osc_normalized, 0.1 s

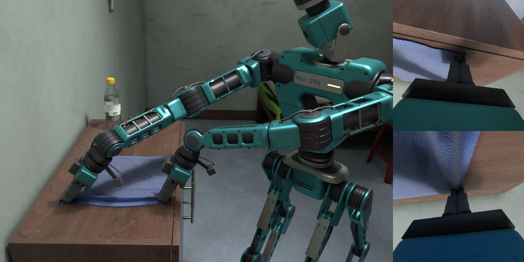R 723 -400 21, 49 -38 -78, 61 79 0, 5. L 522 -211 20, 32 -31 -89, 69 73 0, 5. Camera 1084 447 619, -66 -63 -41, -70 72 3

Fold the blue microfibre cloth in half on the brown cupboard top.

[0.000, 0.000, 0.000, 0.000, 0.000, 0.000, 0.86, 0.003, -0.002, 0.001, 0.000, 0.000, 0.000, 0.87]
